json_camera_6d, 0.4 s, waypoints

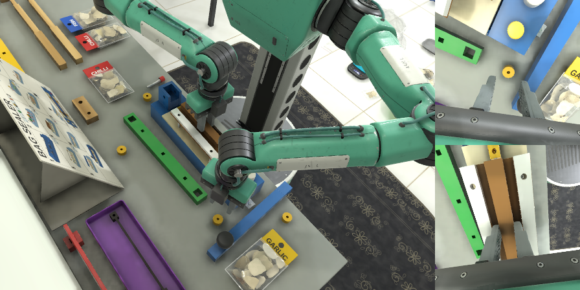R -30 -55 948, -13 58 80, 77 -44 45, 21. L 11 136 857, -12 58 80, 83 50 -23, 37. Base. Camera 854, 13 -58 -80
{"right": {"position": [-0.030, -0.055, 0.948], "rotation": [-0.619, -0.679, 0.394, 0.774, -0.444, 0.451], "gripper": 0.021}, "left": {"position": [0.011, 0.136, 0.857], "rotation": [0.537, -0.642, 0.548, 0.834, 0.499, -0.233], "gripper": 0.037}, "base": [0.000, 0.000, 0.000]}

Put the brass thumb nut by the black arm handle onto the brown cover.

{"right": {"position": [-0.031, -0.051, 0.954], "rotation": [-0.626, -0.677, 0.387, 0.768, -0.450, 0.456], "gripper": 0.000}, "left": {"position": [0.004, 0.166, 0.884], "rotation": [0.150, -0.787, 0.598, 0.981, 0.193, 0.008], "gripper": 0.037}, "base": [0.000, 0.000, 0.000]}
